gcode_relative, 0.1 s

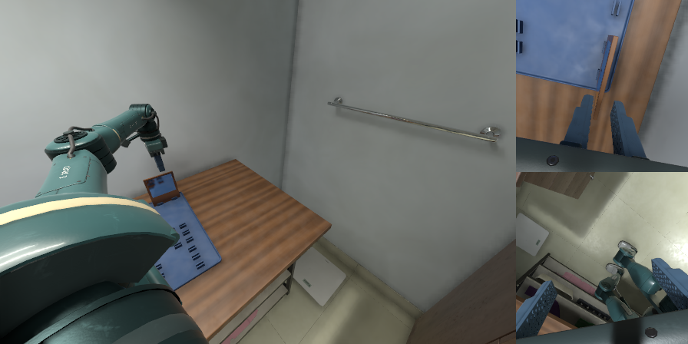R 370 -278 372, -1 -1 -100, -76 -65 1, 110. L 327 752 179, 0 0 -100, 24 97 0, 22. Base. Head 40 34. Camera 97 57 573, 63 53 -56, 64 -77 0

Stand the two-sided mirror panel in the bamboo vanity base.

T2 G91 G1 X0.8 Y-0.7 Z-3.5
